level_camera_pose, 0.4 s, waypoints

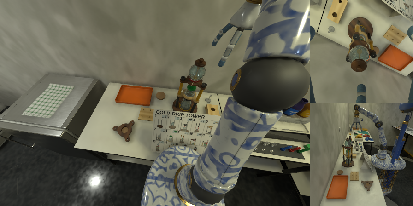R 280 234 416, 0 100 0, -99 0 13, 142, tips 0 -82 147, 71 41 147, -71 41 147. Base. Head 8 53. Camera 774, 0 80 60, 100 0 0
R570558354500600500401500513142t500500500i500500500m500500500 B500500500 E500500

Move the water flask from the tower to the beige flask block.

R568559354t500504500i496499500m504499500 E501501
